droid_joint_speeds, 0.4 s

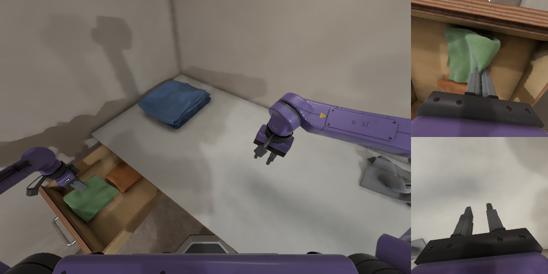R joints 118 61 68 126 71 101 -115, 402 -202 963, 0 0 -100, 56 83 0, 33. L joints 130 93 25 91 -61 -84 -14, 372 543 763, -8 -12 -99, 58 80 -14, 8. Torso joints 715. Base. Head 0 52. Camera 125 0 1425, 62 0 -78, 0 -100 0

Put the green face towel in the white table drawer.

[0.00, 0.00, 0.00, 0.00, 0.00, 0.00, 0.00, 0.65, -0.90, -0.77, 0.10, -0.84, 1.05, 0.37, -0.83, 0.95, 0.000, 0.000, 0.000, 0.000, 0.00, 0.00]
